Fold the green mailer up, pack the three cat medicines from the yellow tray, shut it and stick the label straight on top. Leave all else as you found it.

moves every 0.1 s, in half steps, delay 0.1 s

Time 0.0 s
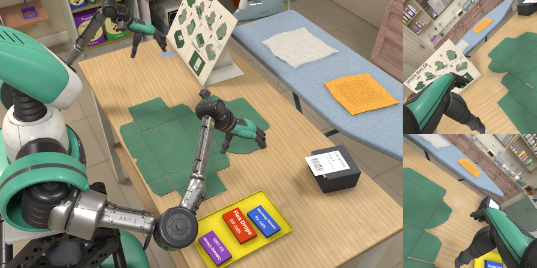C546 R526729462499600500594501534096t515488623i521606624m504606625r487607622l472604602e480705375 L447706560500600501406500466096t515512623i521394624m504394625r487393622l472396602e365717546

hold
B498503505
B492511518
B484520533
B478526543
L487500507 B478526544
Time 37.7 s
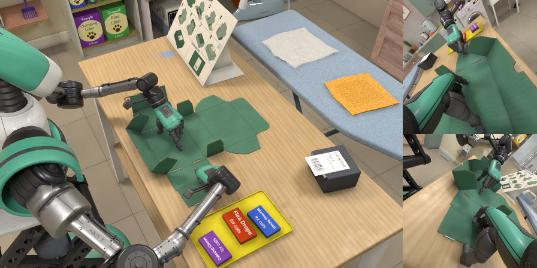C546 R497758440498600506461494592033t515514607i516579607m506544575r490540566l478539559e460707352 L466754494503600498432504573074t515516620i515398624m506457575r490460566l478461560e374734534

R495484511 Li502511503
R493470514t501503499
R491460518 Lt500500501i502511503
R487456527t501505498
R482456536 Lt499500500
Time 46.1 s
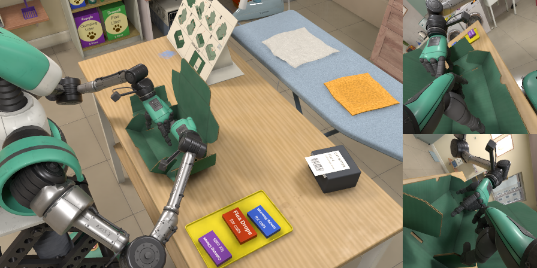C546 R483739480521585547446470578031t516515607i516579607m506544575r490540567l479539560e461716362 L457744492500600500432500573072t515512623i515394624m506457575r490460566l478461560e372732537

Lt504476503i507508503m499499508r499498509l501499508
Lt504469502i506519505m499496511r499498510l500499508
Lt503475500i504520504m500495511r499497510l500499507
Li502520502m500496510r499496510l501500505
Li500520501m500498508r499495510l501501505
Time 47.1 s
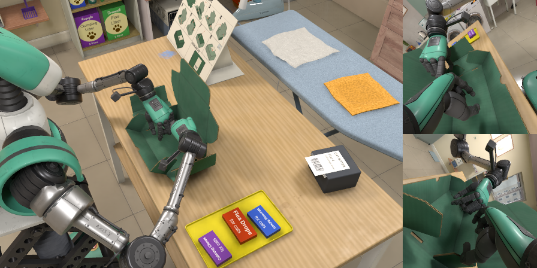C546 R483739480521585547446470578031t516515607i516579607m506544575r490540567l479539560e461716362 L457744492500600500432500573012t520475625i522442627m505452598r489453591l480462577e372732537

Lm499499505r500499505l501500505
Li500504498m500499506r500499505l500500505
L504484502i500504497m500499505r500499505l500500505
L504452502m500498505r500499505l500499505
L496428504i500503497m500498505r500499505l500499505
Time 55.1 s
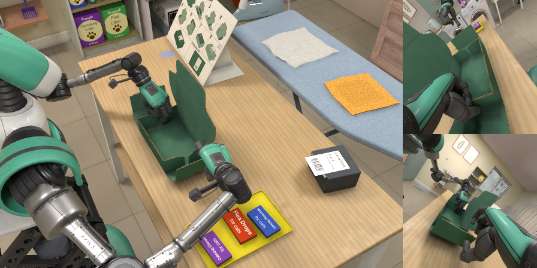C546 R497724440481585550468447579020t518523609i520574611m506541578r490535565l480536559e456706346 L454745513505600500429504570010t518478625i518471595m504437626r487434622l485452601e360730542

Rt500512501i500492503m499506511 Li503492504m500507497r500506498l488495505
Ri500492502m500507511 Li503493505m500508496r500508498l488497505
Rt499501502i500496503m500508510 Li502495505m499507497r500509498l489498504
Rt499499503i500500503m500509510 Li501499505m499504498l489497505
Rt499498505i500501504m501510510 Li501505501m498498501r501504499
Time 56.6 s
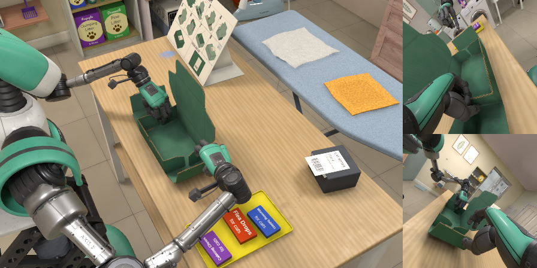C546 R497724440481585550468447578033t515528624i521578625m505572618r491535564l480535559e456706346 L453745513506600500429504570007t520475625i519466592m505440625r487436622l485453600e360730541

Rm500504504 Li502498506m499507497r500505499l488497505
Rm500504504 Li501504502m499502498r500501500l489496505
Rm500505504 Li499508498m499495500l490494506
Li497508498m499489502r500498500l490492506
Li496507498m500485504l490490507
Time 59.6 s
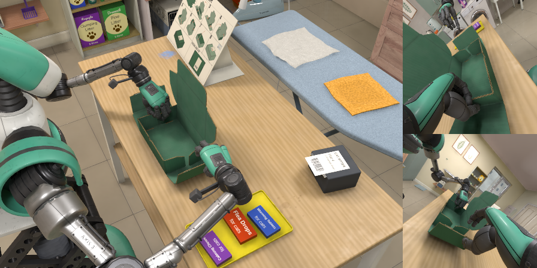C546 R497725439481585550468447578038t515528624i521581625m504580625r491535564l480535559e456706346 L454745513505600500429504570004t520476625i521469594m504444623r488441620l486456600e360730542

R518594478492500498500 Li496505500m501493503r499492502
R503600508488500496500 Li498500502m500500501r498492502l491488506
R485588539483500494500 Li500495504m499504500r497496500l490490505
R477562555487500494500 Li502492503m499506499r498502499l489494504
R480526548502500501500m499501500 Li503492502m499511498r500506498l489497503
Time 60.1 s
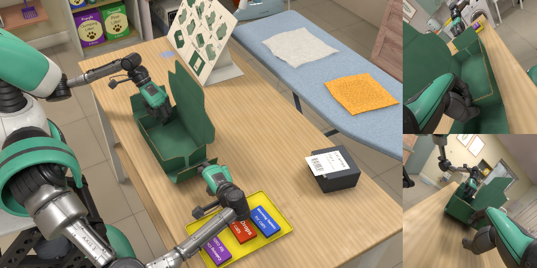C546 R498746439483589542467455583038t515528624i521581625m504580625r491535564l480535559e454710347 L454745513505600500429504570012t517479625i517472594m505434626r486431623l485450602e360730542

R489498530516500508500 Li503492502m499514496r502507499l491500502
R494484521524500510500m499502500e494514504 Li502493504m500514496r503510498l491501502
R494484521526500511500m499503501e493516505 Li502496507m500511496r502505499l492500503
R494486521528500512500e492520507 Li501502504m501504497r501500500l491497505
R492482525530500513500m501500500 Li500507499m501495499r499497501l489493507
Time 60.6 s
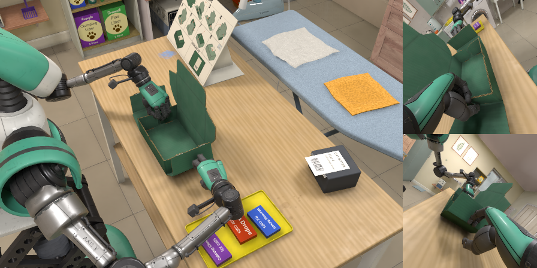C546 R494745446478581555470441575038t515528624i521580625m503582626r491535564l480535559e453715349 L454745513506600500429504570004t520475625i521464595m503448623r488441621l485458598e360730542

R483476538531500513500 Li497508498m502489501r499497501l488489508
R478470554530500513500i500502500m501498499 Li496508498m501487503l490489507
R471472564518500509500i500503500m500499500 Li496505499m500494503r500499500l490490506
R470476565507498504500 Li497501503m499500502l491490505
R471492564496490498500i500503501 Li499496506
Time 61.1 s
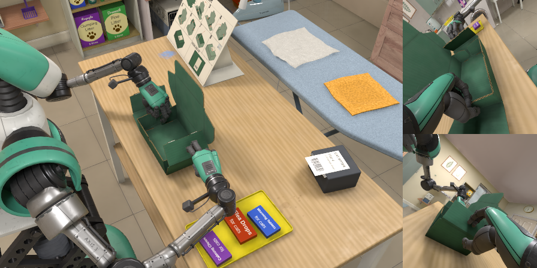C546 R488737457472565571476424560038t515528624i521581625m504581625r491535564l480535559e451722354 L453745513505600500429503570011t517481625i518474592m505436625r487437622l486455600e360730542

R474504556491486496500e525500535 Li502491508l489492504
R481510542479490492500i500499500 Li503492506m500502499r500503499l488493504
R491510527472496488500 Li503492505m500504499r500504499
R496514516470500485500i500497499 Li503491507m500504498r500505498l487493505
R501520512475502487500m500499499 Li502492508m500504498r501506498l487494506
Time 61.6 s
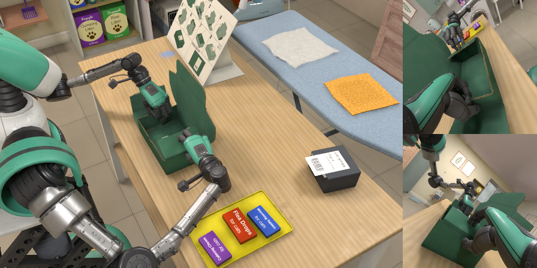C546 R482738467471576559467435568039t515527624i521581626m504581625r491535564l480535559e456721359 L454745513505600500429504570007t520476625i519467594m504439625r487437622l485453599e360730542

R502528510484500492500t501501500 Li501495508l487495505
R504534506490500497500t501503499m500498499 Li499501504m499502500r501505499l489496505
R502538505494500499500t502504499m500498500 Li498506500m499499501r501503500l490496505
R502536505494500499500t502506499i500500501m500498501 Li497508498m500498501r500501501l491496505
R502532505495500497500 Li496507498m501497501r499498501l491494506
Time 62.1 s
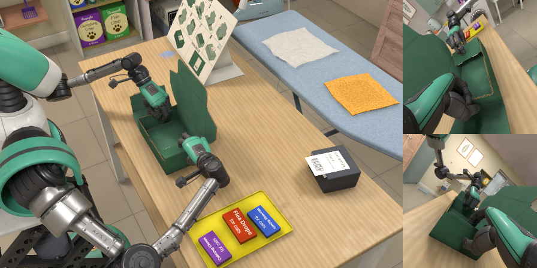C546 R482745467476583550464445575037t516529624i521581625m504580624r491535564l480535559e458719360 L454745513505600500429504570005t520476625i520469595m503441625r488440621l485456599e361730542

R501526507493500496500t499498501i500499500m500500501 Li496505498r498495501l491491506
R500524509488500496500t497496501 Li498502499r498494500l491489506
R499524511482500496500t496494502i500498499r500499499 Li501498500r499495500l490489506
R499526511480500495500t496496501i500497499m500499500 Li504494501r500499499l488490505
R500528509482500496500t499500500m500498499r500499501 Li504492502m499504499r501503499l488492504
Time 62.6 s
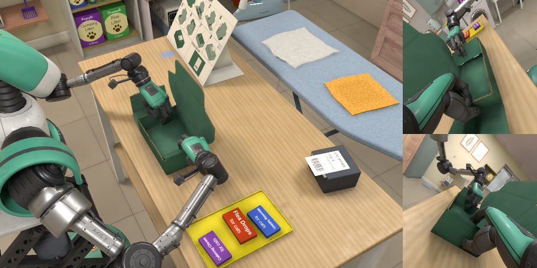C546 R482746468481588544461452579041t513525625i521580625m504581626r491534562l480535559e459718360 L453745513505600500429504570010t518479625i517472593m504437626r486433622l485452601e361730542

R500528509483498498500t502503499i500498500r500500503 Li503492503m499507498r501504499l489495504
R500530509484498501500i500499501m500498499r499501506 Li502492507m499509497r502507499l489497503
Ri499500501r499502508 Li500494509m500509496r502509499l489499504
Rt501501500i499501502m500499500r499502509 Li499499506m501508496r502510499l490499504
Rr499503509 Li497503503m502504497
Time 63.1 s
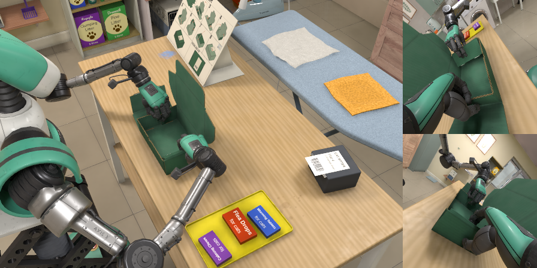C546 R482746468486592537460460582038t514527625i521580626m504580625r490534562l480535559e461716361 L453745513505600500429504570006t520475625i521466592m503443624r488440621l485455600e361730542

R500528509493498505500m500500501r499503508 Li496505500m502498500r500503500l491495505
Ri500500499m500501501r500503506 Li496505500m501494502r498497500l491491506
Rr500503503 Lt499497499i497504501m500494503r496491500l490489506
R500522509i501500499r501502501 Lt499495499i500502503m499496502r496492499l492489506
R500518509487496500500m500500499r501501499e510490512 Lt499492499i503498507r497492498l493489505
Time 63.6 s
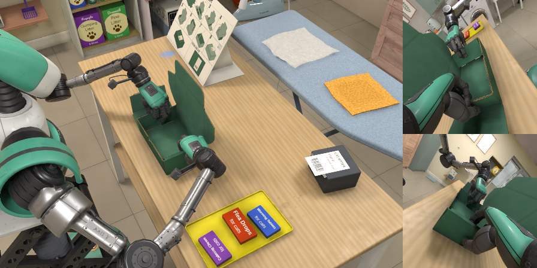C546 R482747467486592537460461583038t515528625i520581626m504581626r490535565l480535559e461716361 L453745512505600500429503570008t518479625i516472592m505440624r486437622l484455601e360730542

R500510509470494492500r501500498 Lt499489499i503494509r500497499l491490505
R501500507454494484500r500498498 Lt499487499i503491510m499501501r502502501l490492504
R501494507449494481500r499497500 Lt498486499i502491509m499503500r503505501l490495503
R503490504457496483500i500499499r498497502
R505494503476498490500r499499502 Lt497500499i500501500m500503498r502505500l494504500
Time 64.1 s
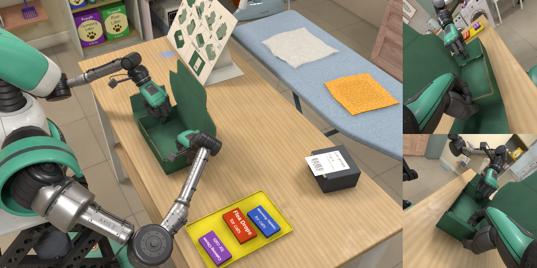C546 R482746467496599509454490588038t515528625i521581626m504581625r491533562l480535559e466710366 L454745513505600500429504570005t518473625i520467596m503438626r487435621l484452600e360730542

Ri499498499m500499501r500501501 Li498505498m501503498r501506500l494505501
Rr500502500 Li497507497m501502498r501506500l494505502
Ri499497500m500498501 Li497506499m501499500r500501500l492500504
Ri500497501m500497500 Lt500496499i499503501m500498501r499497500l488491508
Lt502491499i502499503l490491507
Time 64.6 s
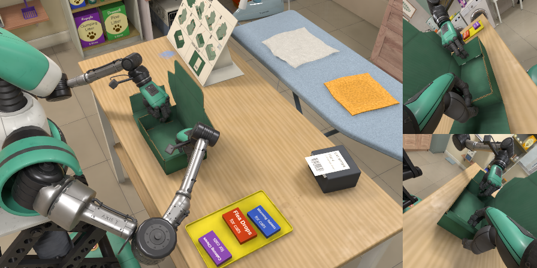C546 R482746467498600503453497588038t515528625i520580625m504581626r491534564l480535559e468708369 L454746513504600500429503570007t514479625i517472593m505440624r488441621l487462597e361730542

R504502502t500509500i501499501m500500499 Lt502492499i504495505
Rt502518498i501493500m500494499 Lt502488499i503492505l491491505
Rt501516498i501491502m500487500 Lt502487499i502492505
Rt502515496i501481496 Li501491507l492492504
Rt502520493i501481496 Lt500494501i500493508l491492505
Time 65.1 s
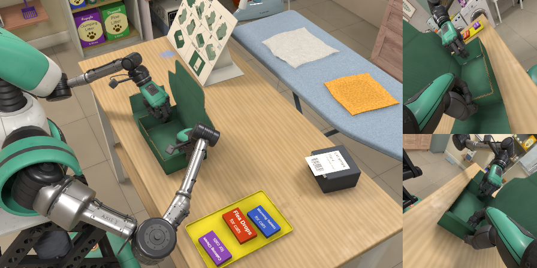C546 R483745466498600503453497588021t515538625i522574627m504573626r491534564l480535559e468708369 L454745513505600500429503570004t517471625i521466594m504439625r487438622l485457599e361730542

Rt503523491i501481495 Lt499500501i499498506l490491505
Rt504524489i500482493 Lt498504500i498505501l488491506
Rt503524489i498483493 Lt498503499i497508498r501501500l487490507
Li496507498m499502500
Li496507497m499503500r501503499l486493506
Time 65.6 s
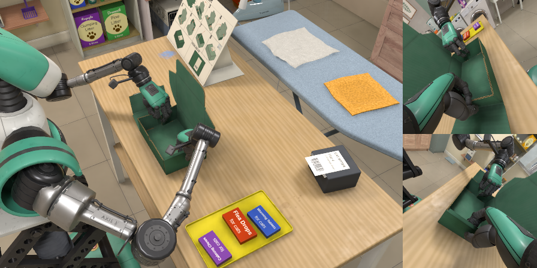C546 R483746466499600503454497589006t516543623i525561624m504567626r491534564l480535559e468708369 L454745513505600500429504570007t515476625i519469595m504438625r488436622l485453600e361730541

Lt500497499i498505498m499504499r501504498l486493506
Li502503499m500504499r500505498l487493506
Li503498500m501503498l489493506
Li504494502m502502498r499503499l490492506
R500504509 Li503492502m503501498r499502500l490491506
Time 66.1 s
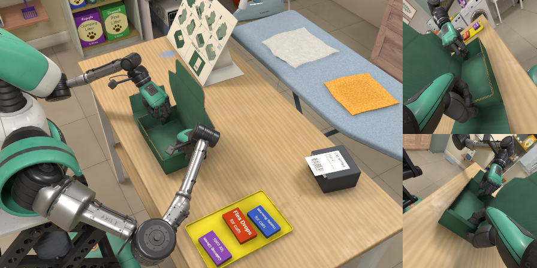C546 R483746466499600503454497588006t516543624i524561624m504567626r491534564l480535559e468708369 L454745513506600500429504570007t514478625i519472593m504441625r488438621l485454600e360730541

R500512509504500502500 Li502492503m502499499r498501500l491490506
R501520507505500503500 Li501492506m501498500r499501500l491489506
R501524507509498504500 Li499495508m498497501r500501500l490490505
R501528507510498507500t500503498 Li498501504m496498502r501503500l489492504
R501530507507498508500t500505497 Li497506500m496500503r503505499l490494503
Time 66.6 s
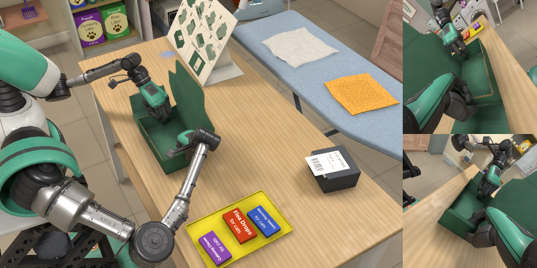C546 R483746466498600508454492588006t516542624i524561624m504567626r491535564l480535559e467709368 L454745513505600500429504570008t515474624i521464594m505437625r486435622l483452602e360730541

R502532505504500506500t500509496 Li496507498m496503502r503508497l490496502
Rt501516493 Li496507497m499504500r503509496l489497503
Rt502522492r499500503 Lt501497500i498506499m502502498l489497504
Rr499500504 Lt503493499i501503502r500505497l490497505
Lt505490499i504498505r499501499l491496505
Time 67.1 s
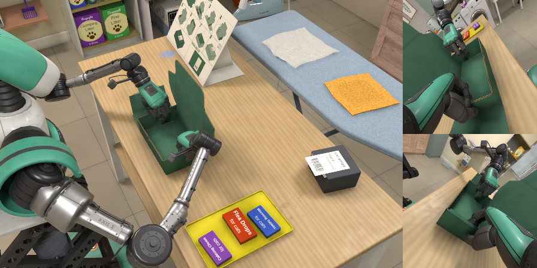C546 R483747467496599513454487588009t516539624i524558623m504567626r490535563l480535559e466710366 L453745513506600500429504570008t513479625i516473592m503440626r489441620l484455599e360730541

Lt506486499i504493507r497496501l492494505
Rt503519493i498489496r501500500 Lt506483499i503492507r495492503l491492506
Rt501507499i499501502m500505501 Lt504482499i502491507r494490504l491489507
Rt500482503i501519505m501518502r500502501
Rt499459501i502539503m502531501r499503502l500501500 Lt498502498i497503501m501500500r503503499l492501500
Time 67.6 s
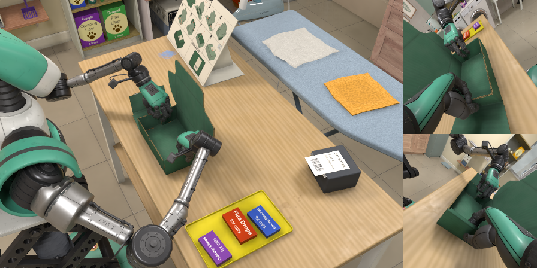C546 R483747467496599513454487588011t516538625i524560624m504569626r491535563l480535559e466710366 L454745513505600500429503570004t519471626i521465595m504438626r483433623l485453601e361730542

Rt499452498i500541500m502533499l500502499 Lt496509497i497508498m501503499
Rt499464496m501523497r500503502l500503499 Lt495515497i497508498m501504498l492502498
Ri498513497m501511498r500502503l500501500 Lt497511497i496507498m500501499l491498502
Rr500502504l500501500 Lt499503499i498502502l489493506
Rl500501501 Lt501494501i500497506l489490508
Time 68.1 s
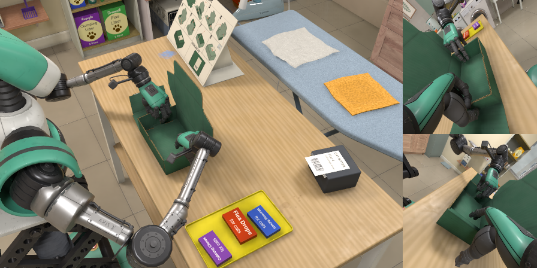C546 R483747467497599513454487588096t515489623i524605625m506606626r491538561l479538558e466710366 L453746513505600500429503570011t515484622i517474591m504440624r487437621l486459596e360730541

Rr499502505
Rr499502506 Lt501492502i504493503m500499501l493495505
Rl500501501 Lt502488501i504493502l493496505
Rr500502507 Lt503484500i504492502
Rr500502507 Lt502483500i502492505r500501501l492496505
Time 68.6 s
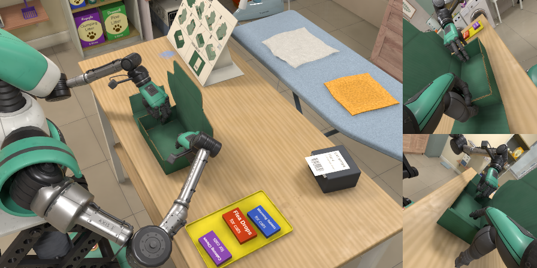C546 R483747466496599513454486588096t515488623i523604625m507606626r490539562l478539559e466710366 L453746513505600500429503570006t516475625i520469592m504439626r487437621l485455600e360730541

Rr500503508 Lt502486499i501493508r501502501l490494505
Rr500503508 Lt501491498i500499506r501503500l490493505
Rr499503509 Lt499500498i498506500r501503499l488493505
Rr499503509
hold
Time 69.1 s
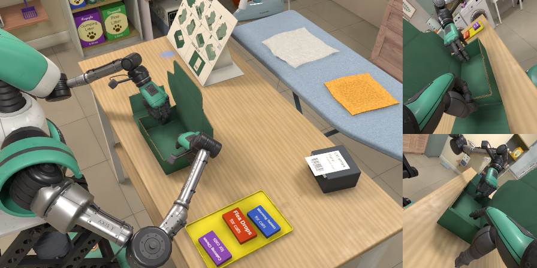C546 R483747466496599514454486588096t515488623i523604625m507606626r490540565l479539559e466710365 L453745512505600500429503570004t517471625i520466593m504439626r488438622l486454601e361730541

Lt499502499i499503503r499499499l492501500
Lt500503498i500503502r498499499l493500500
Lt500504499l493499501
Rr500502508 Li501499505l493495504
Lt500498501i501496508r501500500l492491506
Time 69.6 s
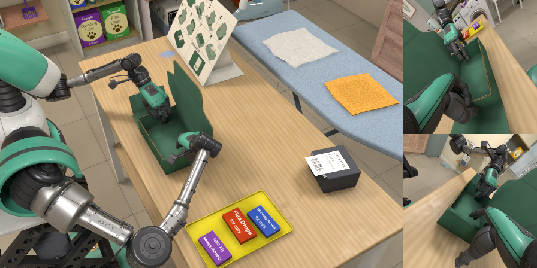C546 R483747466496599514454486588096t515488623i523604625m507606626r490541566l478539560e466710365 L453746513505600500429503570008t516478624i519472592m504439626r486437621l484457598e360730541

Rr500501508 Lt501495501i501492511l490489507
Li501490512r501501501l489489507
Li500490512r501503501l488490506
Li500489512m499503498r501505500l487492506
Rr499501507 Li501490511m499504498r501507499l487494505
